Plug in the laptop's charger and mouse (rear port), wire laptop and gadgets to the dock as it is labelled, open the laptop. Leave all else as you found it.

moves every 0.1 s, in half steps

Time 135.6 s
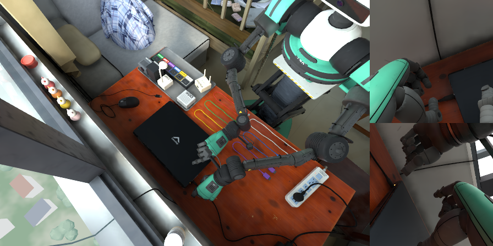C566 R511695299432573496457456421072t515488623i516606624m506544575r490539567l478539561e550671406 L508704268479596517562499578010t518471607i517434610m506457575r490460566l478461559e618658296

Lt501522517i500476517m498486535r499499525l502503513
Lt499531516i502465513m498463547r497473550l499491538
Lt500534507i504471504m498443538r495439549l493460547
Lt497522500m500457516r499440528l492433527
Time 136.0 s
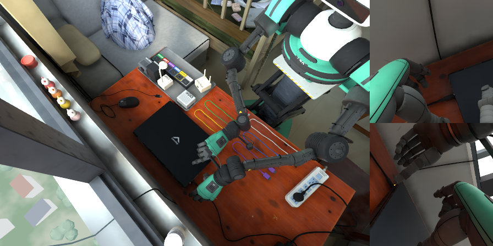C566 R511695299432573496457456421072t515488623i516606624m506544575r490540566l478539560e550671406 L508704268479596517562499578086t517506624i519398625m504412626r486420623l475439607e618658296

Li502496498m500474501r500464506
Lm500488499r502484498
Ll500492496
Lr500495499
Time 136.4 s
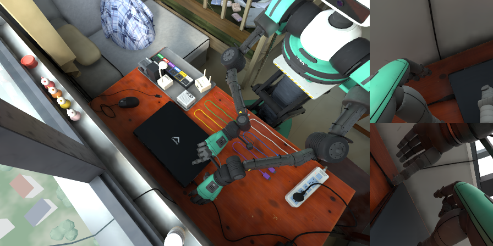C566 R511695299432573496457456421072t515488623i516606624m506544575r490540566l478539560e550671406 L508704268479596517562499578096t515512623i520399626m504394625r488395622l472397603e618658296

Ll500498499
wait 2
R494490525500498492500t500504501i500495501 L497490524496504501500t500490501i501502499m500506500r500505500l500504502
R488482553499494483500t500510501i500489502e465500558 L491482548492508504500
R479472579498492474500t499511501i499489501e454498586 L489476570490512505500t500491501i500503500m500506500r500504500
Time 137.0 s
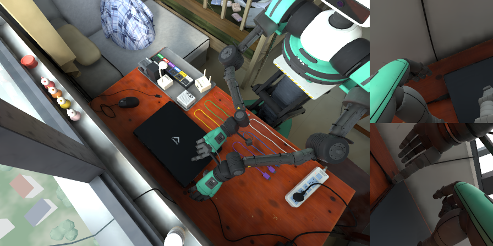C566 R510694304436577495456458420065t515493624i516600625m506544575r490540566l478539560e546671411 L507702272478596516564502576090t515504624i521401625m504398625r488398622l472399604e618659296

R475468595497490470500t499511500i499487497e455496599 L488474580488512505500t500493500i500505500m500506500r500504500e505504497
R475466601497490468500t500510495i500488490e461494605 L485474588486514506500t500493500i500506500m500506500r500504500e500504500
R474466603499490468500t500512488i501487484e468486603 L484478591486516506500t500494500m500505500r500504500e496506507
R475466601499490468500t501512483i501489486e475480601 L483486595486516506500t500493500i500505500m500505500r500504500l500496498e492508512
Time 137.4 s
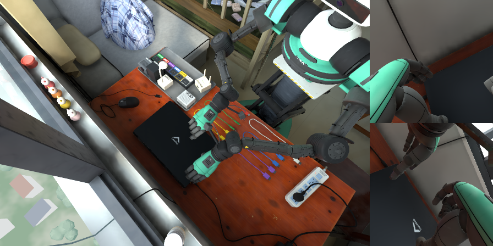C566 R505688324455589490454467418040t515508620i515582615m506544575r490540566l478539560e538670433 L504698290476597508572512569075t515496624i521407625m504405625r488402622l472399604e619661296

R473466600497490468500t501509487i501490492 L483490595487516507500t500493500i500506500m500505500r500504500
R472466602498490466500t501510493i501490498 L484496593487516507500t500493500i500506500m500505500r500504500
R472466602498488466500t501510498i501495500 L485498596486516506500t500495500i500505500m500505500r500504500
R475466601498488466500t501505499i501495500 L485500596486516506500t500496500i500506500m500505500r500504500
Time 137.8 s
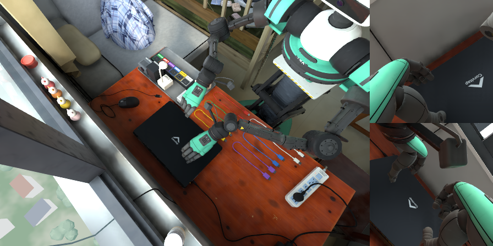C566 R500681345477596486454477414021t517521607i517570608m506544575r490540566l478539560e535664453 L500696309472596501578522558061t515488624i521414625m504411625r488407622l472395602e616663300

R475466601497490468500 L485500596486516506500t500497500i500505500m500505500r500504500
R473466600497490468500 L484498593485516508500t500497500i500505500m500505500r500505500e475504528
R472468602498490466500t500501500 L484498593485516508500t500497500i500505500m500505500r500505500e474500530
R473466600498490466500t500503500i500499500 L484496593486516506500i500505500m500505500r500505500e473500533
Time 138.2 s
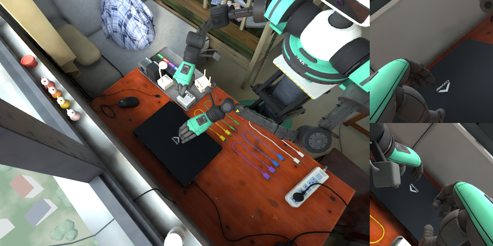C566 R495675365500599484456486411018t517523606i518567608m506544575r490540566l478539560e536658468 L497696329467594494583532546051t515485624i521420625m504417625r488413622l472395602e610664307

R473468600498488466500t500503500 L485496594486516506500t500498500i500505500m500505500r500505500e472502537
R473470600497488468500t500500499i500498499m500500499 L486494592487516507500t500498500i500505500m500505500r500505500e473502540
R474470599497490468500t500504499i501494498m500500497r500500498l501500498 L485494588487514507500t500498500i500505500m500505500r500505500e473500540
R479474581498492474500t500501500i500499500m500499500r500500499l501500499 L488494572490512505500t500498500i500505500m500505500r500505500e477498535
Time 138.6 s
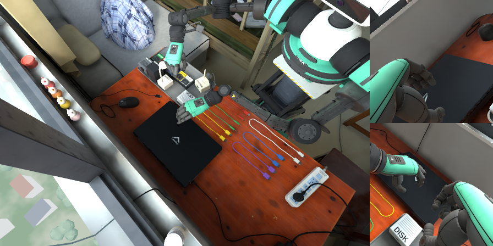C566 R490668386524596484461494408014t517526606i518565607m506544573r490540566l478539560e538652476 L493695348462592489586540533042t515483624i521427625m504424625r488419622l472395602e604664315

R484482558500494481500t500504499i500497499m500500499r500500498l501500499 L492496552492510504500t500498500i500505500m500505500r500505500e483498526
R491490529501496490500t500500501i499503501m500500501r500500501l500500501 L495496528t500498500i500505500m500505500r500505500
R500496508 Lt500498500i500505500m500505500r500505500
Rm500500501 L502500501500500500500t500497500i500505500m500505500r500505500
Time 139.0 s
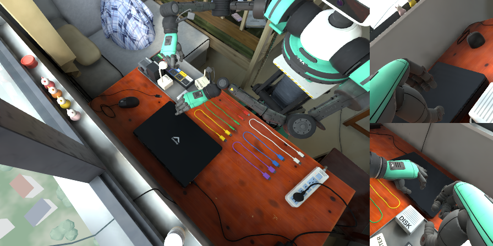C566 R488666394533593484463497407011t517528606i518565607m506544573r490540565l479539559e538651476 L492695356460591488586542528035t515481624i521432625m504429625r488425622l472395602e602664318

Rt500499500 Li500505500m500505500r500505500
Lt500497500i500505500m500505500r500505500
Lt500497500i500505500m500505500r500505500 B500499501
Lt500497500i500505500m500505500r500505500 B500496504
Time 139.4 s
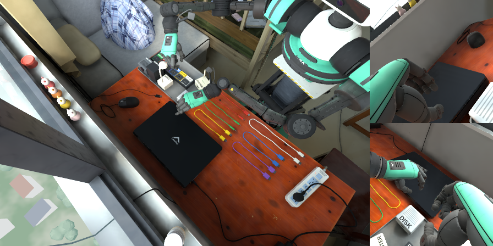C566 R488666394533593485463498407013t517527606i517566608m506543574r490540566l478539560e538651476 L492695355460591488586542528025t515477624i521439625m504436625r488432622l472395602e602664318

Lt500497500i500505500m500505500r500505500 B500489508
Lt500497500i500505500m500505500r500505500 B500481514
Lt500497500i500505500m500505500r499505500 B500473519
Lt500497500i500505500m500505500r499505500 B501466525
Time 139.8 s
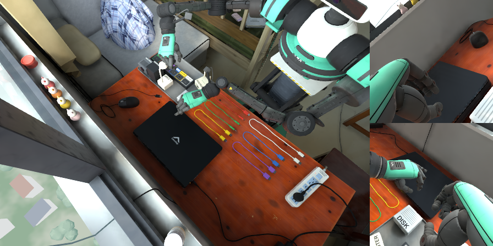C566 R486666393533593486466498406013t517527606i517566608m506543574r490540566l478539560e531651478 L491694355460591487585542530016t515474624i521444626m504442625r488437622l472395602e602664323

Lt500497500i500505500m500505500r500505500 B501460529
R497500501 Lt500496500m500505500r500506500 B501454534
Lm500504500r500506500 B501450537
Lt500496500r500506500 B502446540
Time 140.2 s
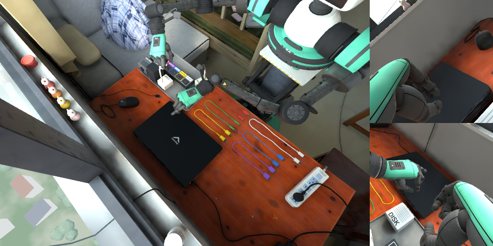C566 R477666394535593489475498403013t517527606i517566608m506543574r490540566l478539560e513651483 L485695356461591483582542538007t516470624i521449626m504448625r487444622l472395602e599664335

Lt499497500 B502443541
Lt499496500 B502440543
Lt500496500 B502440544
Lt500496500 B502440544
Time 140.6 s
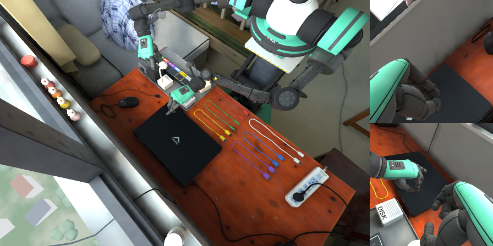C566 R463666394536593494488498401013t517527606i517566608m506543574r490540566l478539560e490651486 L477695357464591478576542549001t515466624i521450626m504449625r487449622l472395602e593664350

Lt500496500 B502441543
Lt500496500 B502443542
Lt500496500 B502447540
L501500498t500496500 B501451536
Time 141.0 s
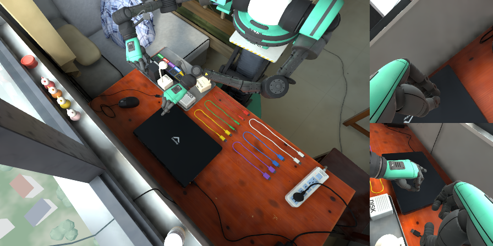C566 R451666391537593498501498400013t517527606i517566608m506543574r490540566l478539560e467651486 L469695357467591473570542558000t515462625i521450626m504449625r487449622l472395602e586664364

Lt500495500 B501456532
Lt501492497i500504498m500502499 B501461528
Lt502480491i499512495m500506497l500501501 B501468524
Lt502486494i499509496m500504498 B500475519
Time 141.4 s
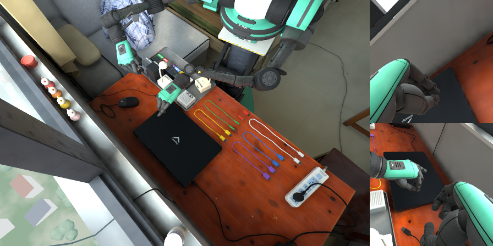C566 R443666389537593501509498400013t517527606i517566608m506543574r490540566l478539560e451651484 L464695356470591471565542564000t515457624i522449626m504451625r487449622l472395602e580664373

Lt501494498i499505498m500501499 B500483513
Lt501500500i499503499m501500500l500501500 B500490507
Li500503499l500501500
Li500503499l500501501
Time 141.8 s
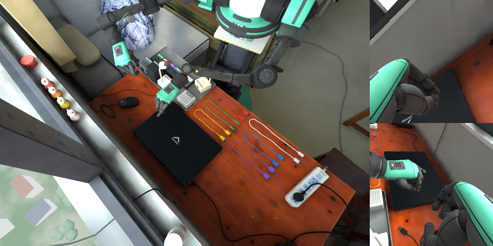C566 R441666388537593502512498401013t517527606i517566608m506543574r490540566l478539560e446651484 L463695356471591470563542565000t515458624i521449626m504450625r487449622l473400605e578664375

Lt500498499l500502501
Lm499500500
Ll500499499
hold
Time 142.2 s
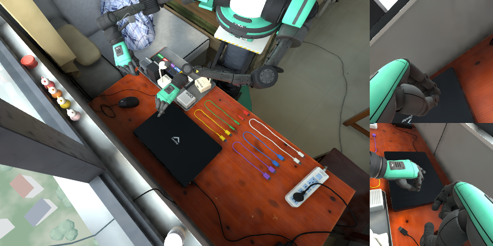C566 R441666388536593502512498401013t517527606i517566608m506543574r490540566l478539560e446651484 L463695355470591470563542565000t515459624i522449626m504450625r487449622l472402605e578664375

Ll500496498
Ll500512505
Ll500499500
Lt501497499i499503499
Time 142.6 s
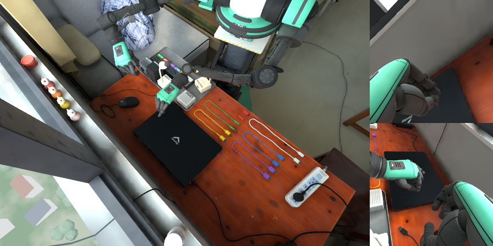C566 R441666388536593502512498401013t517527606i517566608m506543574r490540566l478539560e446651484 L463695355470591470563542565000t514459624i522449626m504450625r487449622l472405607e578664375

R500502500 L500500500l500506502
R500520500 L500508500l500499500
R500546500 L499518502
R499570502 L497524503l501506502
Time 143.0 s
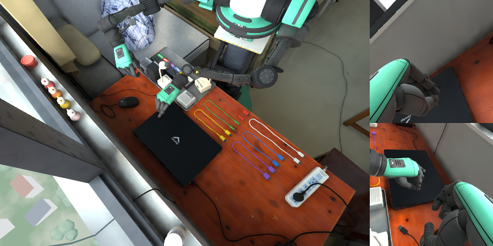C566 R441669388536593502512498401013t517527606i517566608m506543574r490540566l478539560e446652485 L463696355470591470563542565000t515459624i521449626m504450625r487449622l472403606e578665376

R499588502503502499500 L497526503l500501500
R499596502 L497526501l500501500
R499596502 L500524500500502500500l500501500
R499596502 L500514500
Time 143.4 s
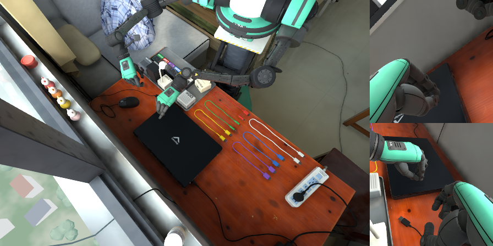C566 R441690388537593503511499401013t517527606i517566608m506543574r490540566l478539560e448658487 L462702356470591470563542565000t515459624i521449626m504450625r488449622l472409609e577667377

R499594502502502501500 Li500502499
R501578503
R499558502 Ll500497499
R499530502500500500500
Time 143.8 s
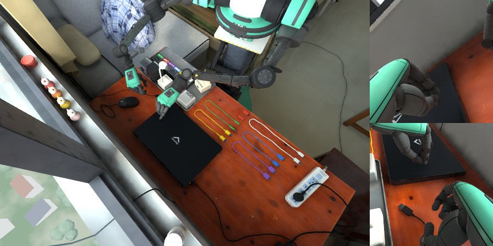C566 R441706389537593504510500401013t517527606i517566608m506543574r490540566l478539560e451663487 L462703356470591470564542565000t515458623i521449626m504450625r488449622l472413610e577667377

R502510501
hold
L500500500
hold
Li499503499
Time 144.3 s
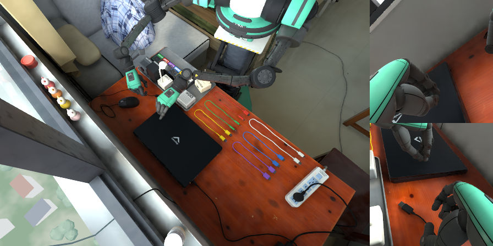C566 R441708389537593504510500401013t517527606i517566608m506543574r490540566l478539560e451664487 L462703356470591470564542565000t515458623i521449626m504450625r488449622l472412610e577667377

R507502498
R523508494e499498502
R541516490500498500500e501502504
R557522486 Li500503499
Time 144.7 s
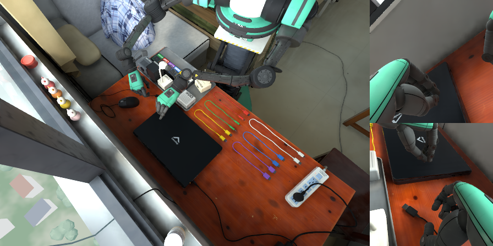C566 R446709388537593504511500401013t517527606i517566608m506543574r490540566l478539560e451663488 L462703356470591470564542565000t515458623i521449626m504450625r488449622l472412609e577667377

R554532488500498500500
R534532492500498500500
R516530497
R504520499
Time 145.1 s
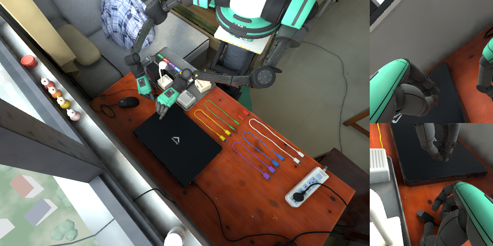C566 R454716386537593505512500401013t517527606i517566608m506543574r490540566l478539560e452667488 L462703356470591470564542565000t515458623i521449626m504450625r488449622l472411609e577667377

R500514500
R500508500
R500506500
hold
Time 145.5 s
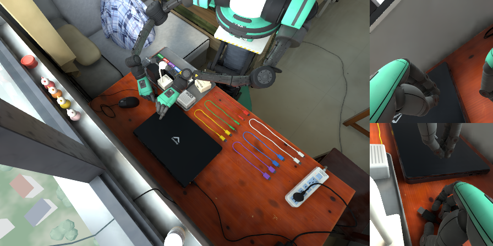C566 R454718386537593504512500401013t517527606i517566608m506543574r490540566l478539560e453667487 L462703356470591470564542565000t515458623i521449626m504450625r488449622l472411609e577667377

hold
hold
R502506501t500505500i500495500
R502512501500498500500
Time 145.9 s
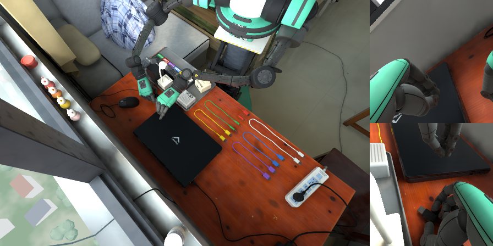C566 R454719386537593504512500401010t517529606i518564608m506543574r490540566l478539560e453668487 L462703356470591470564542565000t515458623i521449626m504450625r488449622l472411609e577667377

R500512500
R500510500
Ri500498500
Rt499500500i500499500
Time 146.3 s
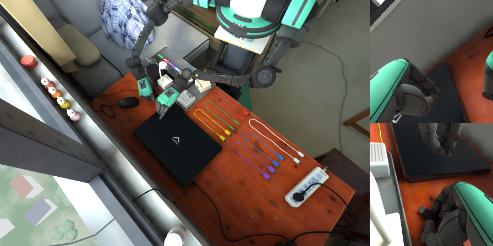C566 R454719386537593504513500401006t518531606i518562608m506543574r490540566l478539560e453668487 L462703356470591470564542565000t515458623i521449626m504450625r488449622l472411609e577667377

Ri501497499r500500499l500500499
Rt500503499i501495498m500500497r500500497l501500497
Rt500505499i501494498
Rt500504499m500500497r500500497l501501497
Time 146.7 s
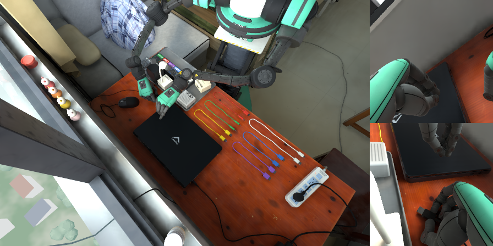C566 R454719386537593504513500401005t518532605i519560607m506543571r490540563l479539557e453668487 L462703356470591470564542565000t515458623i521449626m504450625r488449622l472411609e577667377

Rt500505499i501495499m500500497r500500497l501500498
Rm500500497l500500498
Ri501494498m500500497r500500497l500500498
Ri500495498m500500497l500500498
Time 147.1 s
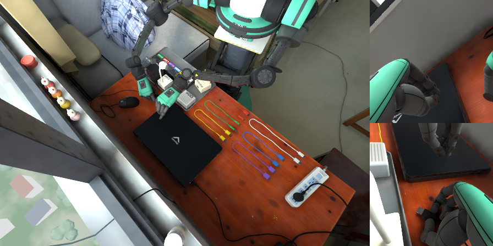C566 R454719386537593504513499401004t519533606i519560607m506544568r490540560l479540554e453668487 L462702356470591470564542565000t515458623i521449626m504450625r488449622l472411609e577667377

Rt499503499m500500497r500501497l500501498
Rt499502499i500496499m500500497l500501498
R498500499500500500500m500501498
Rr500501499
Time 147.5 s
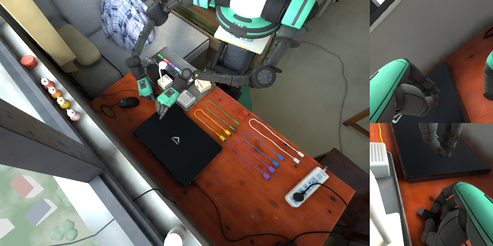C566 R454719385537593504513499401004t518533606i518560608m506544564r490541558l478541552e453668487 L462703356470591470564542565000t515458623i521449626m504450625r488449622l472411609e577667377

Rr500502499
R500502500t500502499
R500500500
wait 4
Rt500501499i500498499
Rt500501500i500499500
Rt500499500i500501500
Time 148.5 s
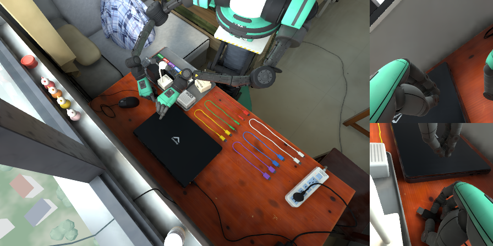C566 R454719385537593504513499401004t518533606i518560608m506544564r490543557l478541552e453668487 L462703356470591470564542565000t515458623i521449626m504450625r488449622l472411609e577667377

Rt500498500i500502500
Rt500497500i500503500
Rt500497501i500503500
Rt500494501i499506500m500499503r500499502l500500502
Rt499494501i499506500m500500506r500497504
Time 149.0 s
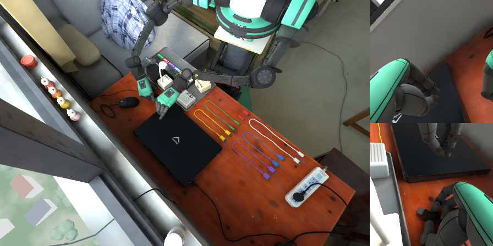C566 R453719385537593504513499401010t518529606i518564608m506544565r490542557l478541553e453668487 L462703356470591470564542565000t515458623i521449626m504450625r488449622l472411609e577667377

Rt499494500i499503500m500499507r500498506l501498505
Rm500500506
R502504501500506500500t499497500m500500504r500501503l500500503 Lt500498499
R502510501500518500500t499499500m500500503r500500503l500500503
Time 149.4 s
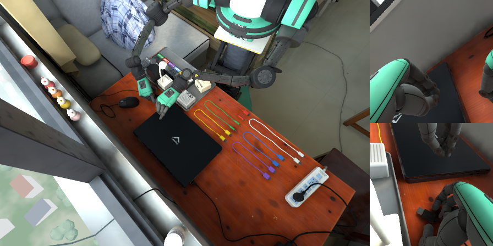C566 R454719385537593504511499401017t517524606i517567608m506544573r490540563l479539557e453668487 L462703356470591470564542565000t515459623i521449626m504450625r488449622l472411609e577667377

R501514503500522500500t500503500i501497499m500500501r500500502l500500501
Rt501506500i501495498m500500497r500500498l501500498
R504514501t501506500i501494498
Rt500505500m500500497r500500497
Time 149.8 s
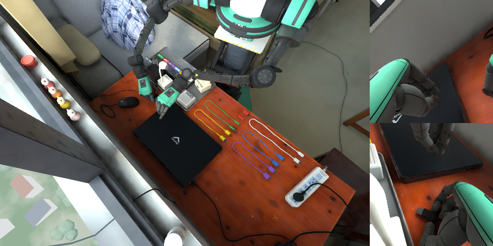C566 R453719386537593500502499400011t518528604i518563606m506544571r490540563l479540557e453667490 L462702356470591470564542565000t514459623i521449626m504450625r488449622l472411609e577667377

Ri500499500m500500497r500500497l500500498
Rt499502502i499502501m500500497l500500498
R502508501500502500500t499500502m500500497r500500497l500500498 Lt501497500
Ri499503502m500500498r500501498l500501498
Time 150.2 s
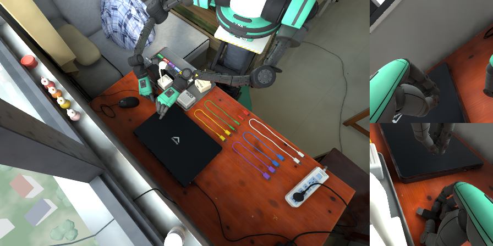C566 R454720386537593500501499400007t518531604i518562605m506544568r490540560l479540554e453667490 L462702356470591470564542565000t514459623i521449626m504450625r488449622l472411609e577667377

R502506501501502498500t499498502i499503502r499501500l500501500
R501504503501502498500t499497502m500500501l500500501
R501504503500504500500i499503501m500500503r500500502l500499502
R501502503r500500502l501499502
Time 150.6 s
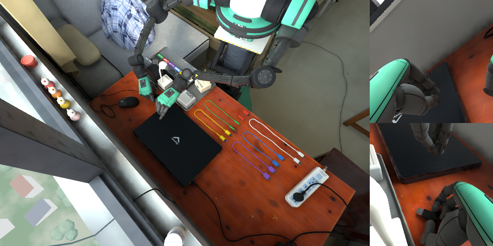C566 R454719386538593500500500400008t518531604i518563606m506544567r490541560l478540554e453667491 L462703356470591470564542565000t514458624i521449626m504450625r488449622l472411609e577667377

R501502503m500500503r500500502
R501502503i500502501r500500502l500500502
Rr500500502
Rm500500501l500500501
Rt500499501i500498500m500500501
R500502500503500499500t500503500i501493499
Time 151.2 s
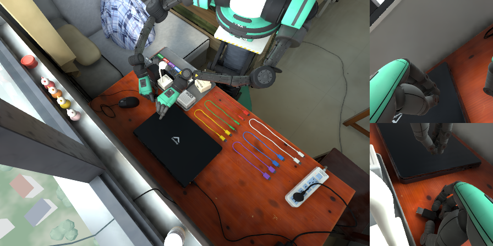C566 R454719386537593499498500400010t518530605i518565607m506543571r490541563l478540557e453667492 L462703356470591470564542565000t514458624i521449626m504450625r488449622l472411609e577667377

R500504500504496499500t501509497i502488496m500500498r500500498l501500499 Lt501498499
Rt501514495i502486494m500500497r500500497l501501498
R502502501t501513495i502488494m500500497
Rt501514494i502487494m500500497r500500497l500500498
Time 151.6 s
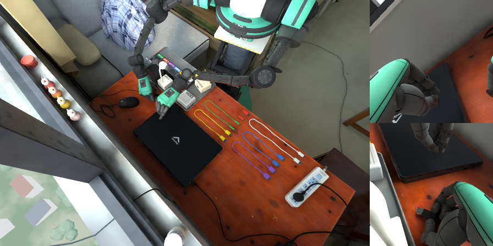C566 R453719386537593501500501400004t518533605i518560606m506543569r490541561l479540556e453667491 L462703356470591470564542565000t514459624i521449626m504450625r488449622l472411609e577667377

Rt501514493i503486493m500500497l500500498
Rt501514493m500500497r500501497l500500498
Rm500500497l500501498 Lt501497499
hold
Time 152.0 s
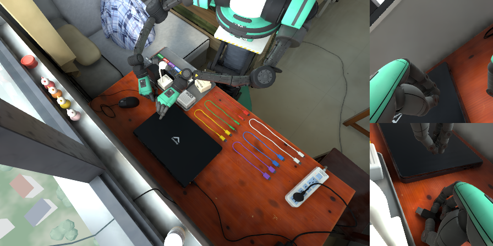C566 R453719386537593501500501400004t518533606i518560607m506543565r490541558l479540553e453667491 L462703356470591470564542565000t514459624i521449626m504450625r488449622l472411609e577667377

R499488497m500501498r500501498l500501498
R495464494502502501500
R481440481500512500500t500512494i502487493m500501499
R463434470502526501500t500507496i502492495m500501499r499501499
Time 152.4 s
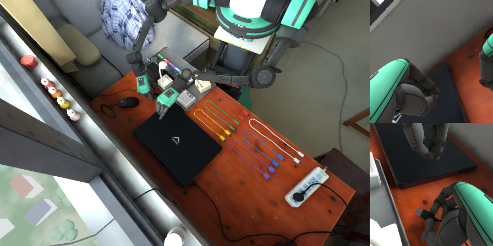C566 R452713384537593501497502400004t518533606i518560607m506545563r490542556l478541551e452665490 L462703356470591470564542565000t515458624i521449626m504450625r488449622l472411609e577667377

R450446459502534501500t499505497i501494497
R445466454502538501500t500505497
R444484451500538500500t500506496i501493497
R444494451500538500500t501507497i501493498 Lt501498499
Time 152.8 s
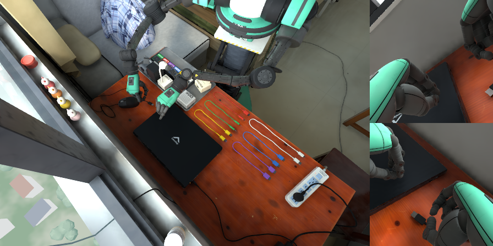C566 R440705375536593492471503404000t518538604i519554605m506545562r490543556l478542551e451664483 L462703356470591470564542565000t515458624i521449626m504450625r488449622l472411609e577667377

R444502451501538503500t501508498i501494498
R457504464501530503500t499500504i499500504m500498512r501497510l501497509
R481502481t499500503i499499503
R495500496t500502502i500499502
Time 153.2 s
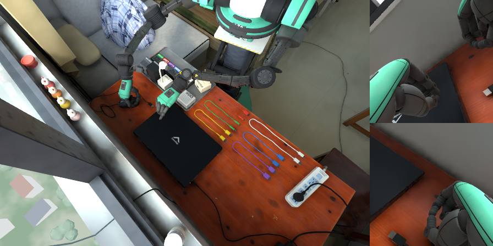C566 R432705367534593486453504412000t518540605i519552607m507543568r490541561l479539556e452665476 L462703356470591470564542565000t515459623i521449626m504450625r488449622l472411609e577667377

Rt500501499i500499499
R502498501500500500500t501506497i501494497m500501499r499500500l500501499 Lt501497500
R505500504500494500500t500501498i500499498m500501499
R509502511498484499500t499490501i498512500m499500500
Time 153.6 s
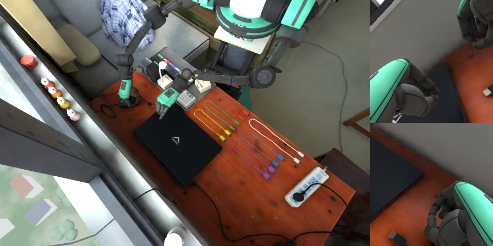C566 R432705367534593487454504411000t518540606i519552608m507544573r490540565l479539559e452665476 L462703356470591470564542565000t514459624i521449626m504450625r488449622l472411609e577667377

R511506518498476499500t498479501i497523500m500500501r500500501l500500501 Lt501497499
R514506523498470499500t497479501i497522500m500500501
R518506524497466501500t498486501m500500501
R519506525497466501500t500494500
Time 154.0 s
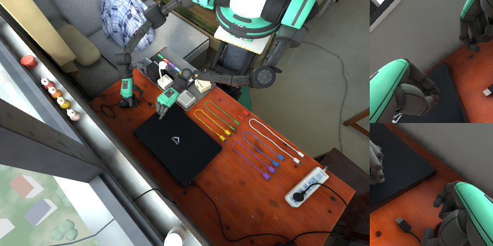C566 R435706372536593492473502404025t515519607i516575607m506544574r490540566l478539560e452665478 L462703356470591470564542565000t515458624i521449626m504450625r488449622l472411609e577667377

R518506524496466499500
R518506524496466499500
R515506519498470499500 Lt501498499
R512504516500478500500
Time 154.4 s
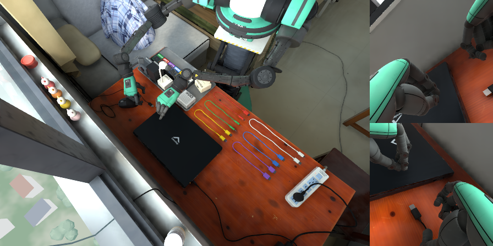C566 R439708377537593499497500400028t516517607i516576607m506543574r490540566l478539560e452666478 L462703356470591470564542565000t515459624i521449626m504450625r488449622l472411609e577667377

R506500508500488500500
hold
R502498501
hold
